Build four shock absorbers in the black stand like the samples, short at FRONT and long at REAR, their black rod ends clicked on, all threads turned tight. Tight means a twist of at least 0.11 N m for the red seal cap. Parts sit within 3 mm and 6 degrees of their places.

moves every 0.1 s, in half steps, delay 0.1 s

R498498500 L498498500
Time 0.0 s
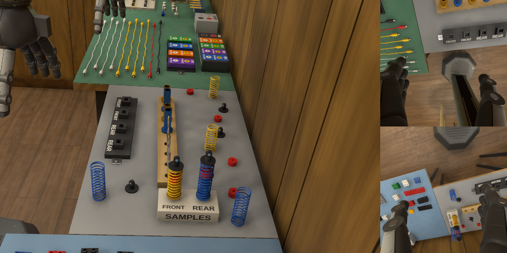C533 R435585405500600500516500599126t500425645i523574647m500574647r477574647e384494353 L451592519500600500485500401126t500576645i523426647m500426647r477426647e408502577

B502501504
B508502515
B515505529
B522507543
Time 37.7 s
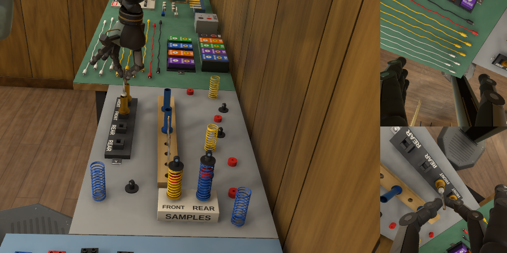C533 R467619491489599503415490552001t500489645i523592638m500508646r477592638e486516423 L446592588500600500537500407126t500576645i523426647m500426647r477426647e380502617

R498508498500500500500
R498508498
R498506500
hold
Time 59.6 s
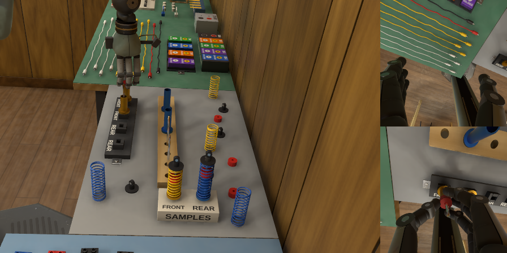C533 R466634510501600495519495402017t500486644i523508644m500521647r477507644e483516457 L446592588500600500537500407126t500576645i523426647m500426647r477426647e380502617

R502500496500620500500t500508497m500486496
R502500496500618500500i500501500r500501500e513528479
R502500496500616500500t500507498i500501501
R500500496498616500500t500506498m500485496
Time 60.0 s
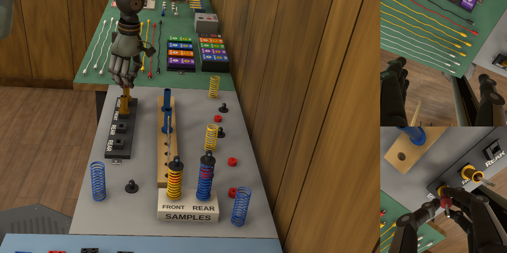C533 R466634509497600497428496431018t500486644i523508644m500521648r477508644e487524451 L446592588500600500537500407126t500576645i523426647m500426647r477426647e380502617

R500500496498618500500i500501501m500484495r500501501e511530479
R500500496500618500500t500506498m500486496r500501501
R500500496500620500500t500505498i500501500m500488496r500502501e509526476
R498500496500616500500t500504498i500502500
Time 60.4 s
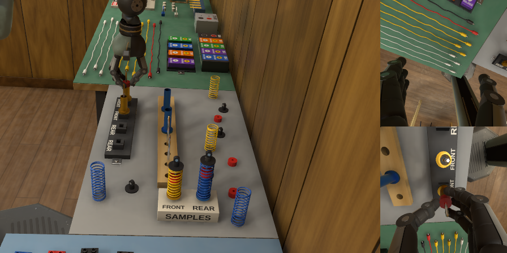C533 R467634509495600500400495501018t500485644i523509645m500520648r477509645e489528447 L446592588500600500537500407126t500576645i523426647m500426647r477426647e380502617

R496500494498616500500t500503499m500489497r500502501
R496500496498620500500m500488497e505522488
R496500496500618500500t500507498i500499500m500486496r500499500
R496500498500618500500t500509497m500486495r500498499
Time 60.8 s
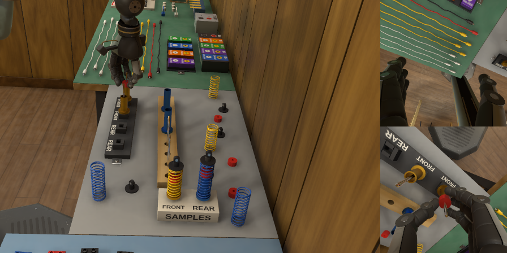C533 R466634509497600504446496584018t500484645i523511645m500519647r477511646e491534442 L446592588500600500537500407126t500576645i523426647m500426647r477426647e380502617

R496500498498618500500e504518498
R496500498498618500500t500508497m500488496r500499499e502508504
R496502498500614500500t500507497m500489496r500501500e497488512
R496502500500596500500t500506498i500501500
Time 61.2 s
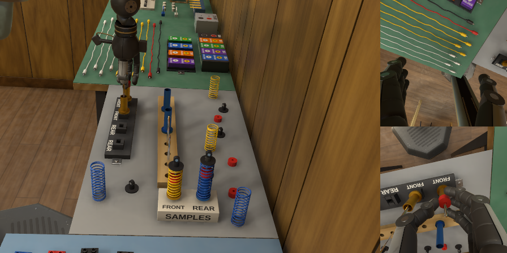C533 R466634509501600504530496595018t500484645i523510645m500519647r477509645e491536443 L446592588500600500537500407126t500576645i523426647m500426647r477426647e380502617

R498500500500572500500
R498500498500540500500t500507498i500501500m500486496
Rt500509497i500499500m500486495r500499500
R498500498500502500500t500510497
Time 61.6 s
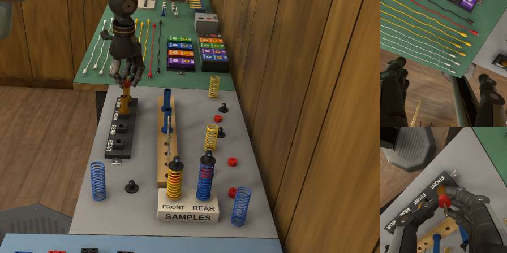C533 R465634509503600503560496580018t500484645i523510645m500519647r477510645e491536444 L446592588500600500537500407126t500576645i523426647m500426647r477426647e380502617

hold
Rt500509497
Rt500506498m500491497
R500502498t500502499m500497499
Rt500499500i500501500m500501500r500501500
hold
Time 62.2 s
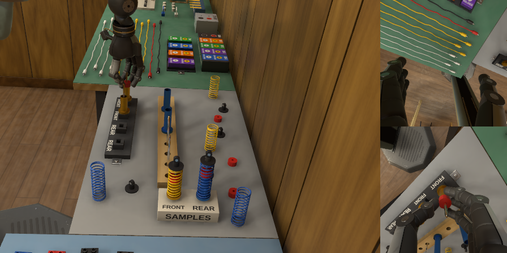C533 R465634509502600503560496580019t500484645i523509645m500520647r477509645e491536444 L446592588500600500537500407126t500576645i523426647m500426647r477426647e380502617

R500500498500498500500t500499500i500502500r500502500
R500498498500492500500t500499500i500502500m500501500r500502500
R500498498500480500500t500497500i500504500m500503500r500504500e498492502
R500500498502444500500t500492500i500509501m500506499r500509501
R500498496502410500500t500491500i500511501r500511501
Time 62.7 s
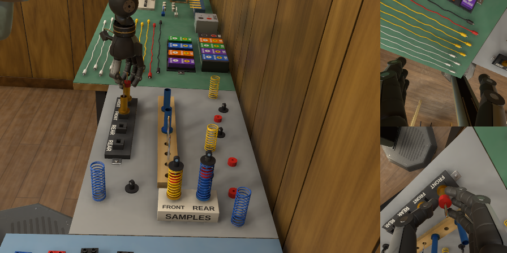C533 R466634509502600503550496586024t500481645i523512645m500523648r477512645e491535444 L446592588500600500537500407126t500576645i523426647m500426647r477426647e380502617

R502498494500392500500t500494500i500509501m500502499r500510501e498480496
R502498496500390500500i500506501m500499500
R504500500502390500500m500498500r500504501
R502500500502392500500e496486506
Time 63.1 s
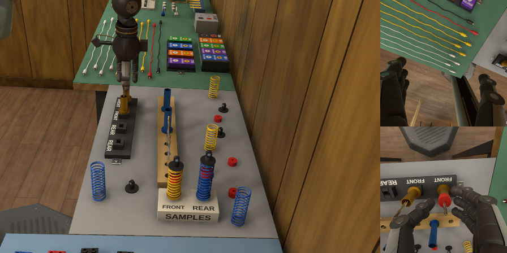C533 R466634508499600504483496599034t500474645i523522646m500526647r477522646e490532443 L446592588500600500537500407126t500576645i523426647m500426647r477426647e380502617

R502498498502390500500
R502498498502388500500i500501500e493476514
R502500500502390500500
R502498502502390498500
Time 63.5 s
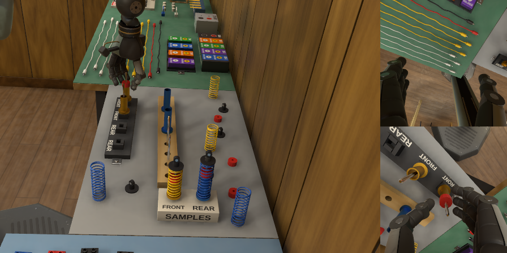C533 R467634508496600502417495555033t500474645i523523646m500525647r477524647e490528445 L446592588500600500537500407126t500576645i523426647m500426647r477426647e380502617

R500498500500390498500
R498498500500390500500e489474527
R498500500500390500500
R500498500502390500500
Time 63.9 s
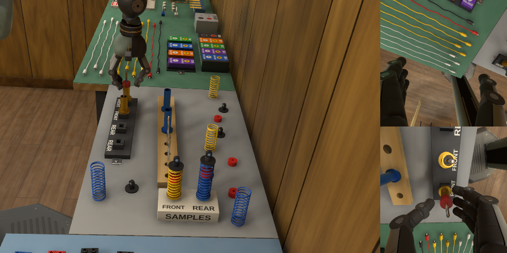C533 R467634509496600498406495467033t500474645i523524647m500525647r477524647e487522451 L446592588500600500537500407126t500576645i523426647m500426647r477426647e380502617

R496498500502388500500e485474527
R496500500502390500500
R496500500502390500500
R496498498502392500500e483474523
